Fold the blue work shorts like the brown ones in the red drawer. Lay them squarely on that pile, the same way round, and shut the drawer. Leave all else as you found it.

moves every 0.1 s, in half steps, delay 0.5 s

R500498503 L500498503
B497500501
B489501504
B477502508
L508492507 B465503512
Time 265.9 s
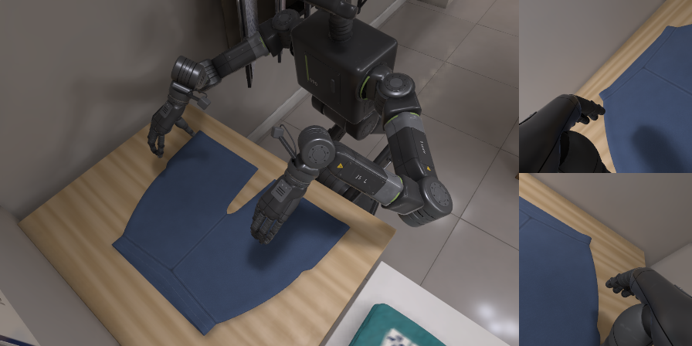C554 R424695423500600500421500438096t515488623i521606624m504606625r487607622l472604602e440695500 L496685353500600500579500562096t515512623i521394624m504394625r487393622l472396602e582678356

B455503516
R506494505 L506494505 B446503519
B439503521
B434504523
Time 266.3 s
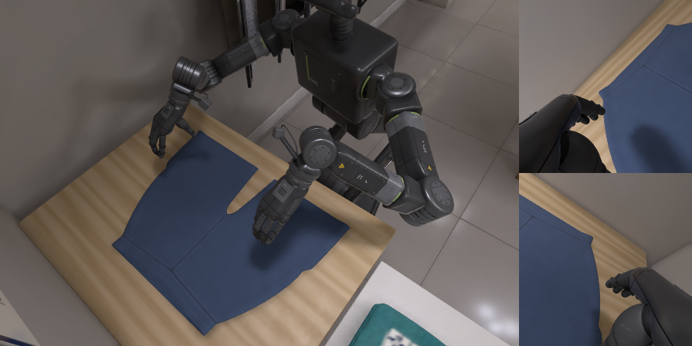C554 R426696423501600501422501438096t515488623i521606624m504606625r487607622l472604602e441695501 L499686354501600501578499562096t515512623i521394624m504394625r487393622l472396602e584678357

B431504524
B430504524
B431504524
B434504523
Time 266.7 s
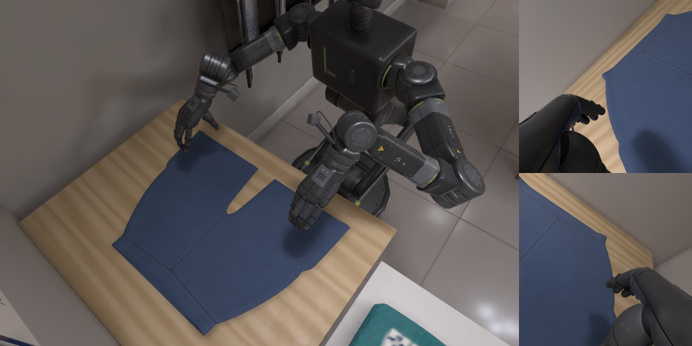C554 R446695429500600500425500434096t515488623i521606624m504606625r487607622l472604602e455695505 L522685362500600500575500566096t515512623i521394624m504394625r487393622l472396602e604677368

B439504521
B446503519
B455503516
B465502513
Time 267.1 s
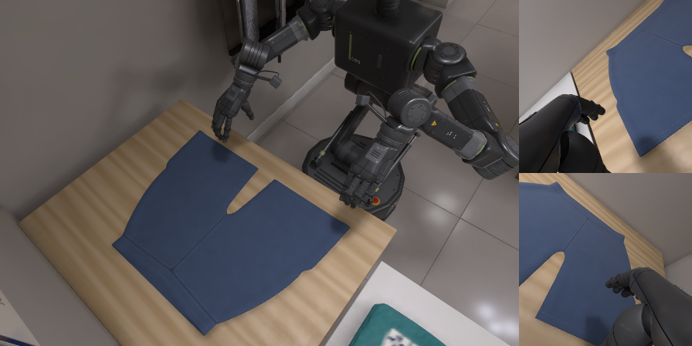C554 R478694439500600500430500429096t515488623i521606624m504606625r487607622l472604602e482695517 L558685379500600500570500571096t515512623i521394624m504394625r487393622l472396602e642678393

B476502508
B488501504
hold
hold
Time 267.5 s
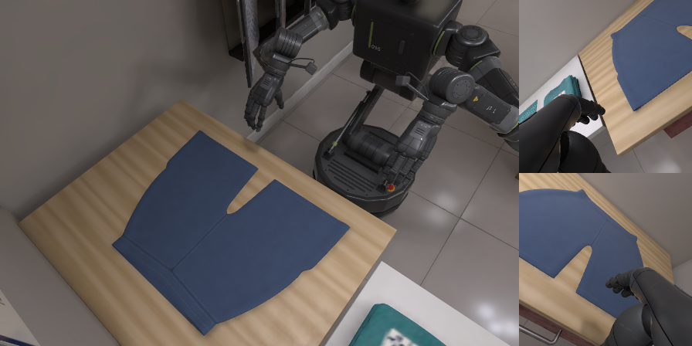C554 R497694447500600500434500425096t515488623i521606624m504606625r487607622l472604602e496695524 L581685391500600500566500575096t515512623i521394624m504394625r487393622l472396602e661678407

hold
hold
hold
hold
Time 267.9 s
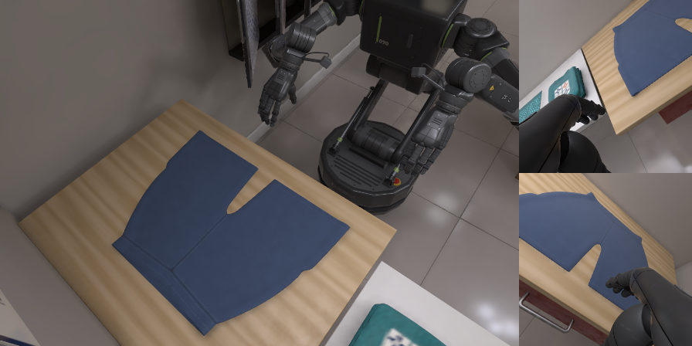C554 R505694451500600500435500424096t515488623i521606624m504606625r487607622l472604602e504695528 L590685396500600500565500576096t515512623i521394624m504394625r487393622l472396602e672678416

hold
hold
R506508508495500504500t500501500i500499500m500499500r500499500 L500498503
R517518515490500507500t500502501i500498501m500497500r500497500l500498501
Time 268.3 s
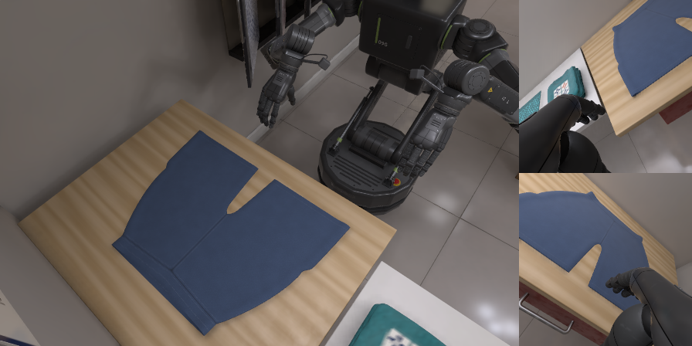C554 R505695450500600500435500424096t515488623i521606624m504606625r487607622l472604602e504695528 L589685396500600500565500576096t515512623i521394624m504394625r487393622l472396602e673678416

R528534524484500512500t500505501i500497501m500498500
R534544527481500517500t500503501i500497501m500498500r500498500
R535552529479500519500m500497500r500498500l500499501
R535554526479500519500t500502500i500497500r500498500l500501500
